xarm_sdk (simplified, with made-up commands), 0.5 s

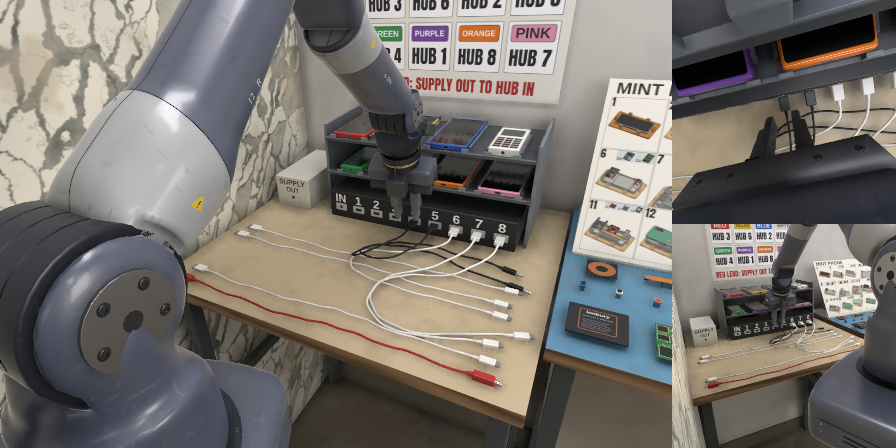R 602 -257 65, 28 -11 -95, -36 -93 0, 24. Base. Camera -161 -204 471, 87 10 -49, 7 -100 -7
arm.set_servo_cartesian([601.6, -257.0, 64.9, 179.9, -17.6, -21.2])
arm.set_gripper_position(183)
base.move(0.0, 0.0, 0.0)

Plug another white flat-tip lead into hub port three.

arm.set_servo_cartesian([569.6, -179.8, 85.3, 180.2, -17.5, -0.9])
arm.set_gripper_position(214)
